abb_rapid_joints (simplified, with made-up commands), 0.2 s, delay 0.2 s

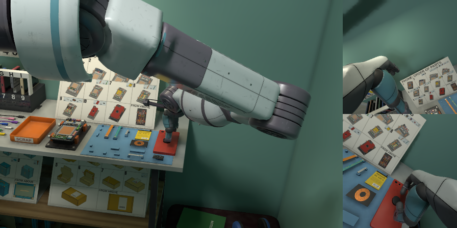R joints 36 64 -51 106 28 -51 57, 614 -392 31, 0 -1 -100, 100 -9 0, 13, tips 24 34 133, 26 83 135, 9 54 93. L joints 89 23 -55 101 47 -105 58, 726 -4 509, 0 0 -100, -100 0 0, 119, tips 22 14 152, 30 -130 154, 6 -130 154. Torso joints 552. Camera -634 -375 707, 91 -1 -42, 2 -100 7
T_ROB_R: MoveAbsJ [35.9,64.1,-51.5,106.4,28.2,-51.2,57.1], v10, fine, tool0;
T_ROB_R: g_MoveTo 13.4;
T_ROB_R: Set_thumb [24.3,34.4,133.4];
T_ROB_R: Set_index [25.9,82.6,135.3];
T_ROB_R: Set_middle [8.7,54.0,92.5];
T_ROB_L: MoveAbsJ [88.6,22.9,-55.2,101.1,47.2,-105.1,58.0], v10, fine, tool0;
T_ROB_L: g_MoveTo 119.0;
T_ROB_L: Set_thumb [21.5,13.5,151.9];
T_ROB_L: Set_index [29.9,-129.7,153.6];
T_ROB_L: Set_middle [5.8,-130.2,154.5];
Set_torso [551.6];

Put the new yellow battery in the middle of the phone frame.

T_ROB_R: MoveAbsJ [36.6,64.4,-51.7,106.6,29.5,-50.7,55.3], v20, fine, tool0;
T_ROB_R: g_MoveTo 15.2;
T_ROB_R: Set_thumb [24.3,32.5,133.4];
T_ROB_R: Set_index [25.9,84.6,135.3];
T_ROB_R: Set_middle [8.7,54.0,92.6];
